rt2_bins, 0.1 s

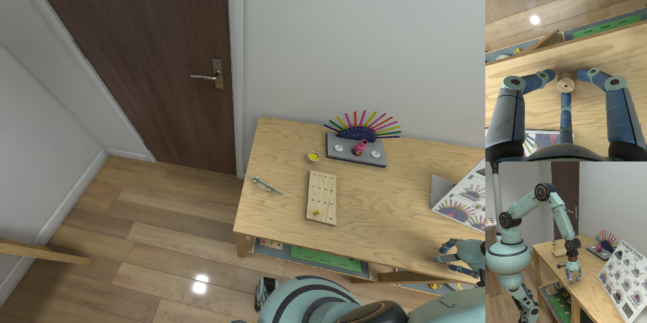R 257 -434 24, 0 0 -100, 69 72 0, 39, tips 0 -28 147, 24 14 147, -24 14 147. Base. Head 12 57. Camera 37 225 756, 53 11 -84, 21 -98 0

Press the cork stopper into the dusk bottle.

0 128 128 128 128 128 128 204 128 128 128 128 128 128 128 128 128 128 128 128 128 128
